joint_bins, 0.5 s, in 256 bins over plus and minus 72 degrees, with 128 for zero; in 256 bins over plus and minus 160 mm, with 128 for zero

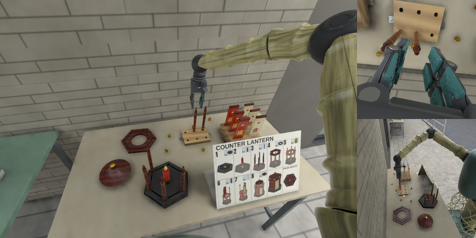R joints 119 23 43 81 -54 -64 40, 874 -148 245, 0 1 -100, 2 100 1, 36. Torso joints 682. Base. Head -3 40. Camera 135 -5 760, 76 -4 -65, -5 -100 0

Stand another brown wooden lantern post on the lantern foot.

124 128 127 128 125 133 129 81 127 128 128 128 128 128
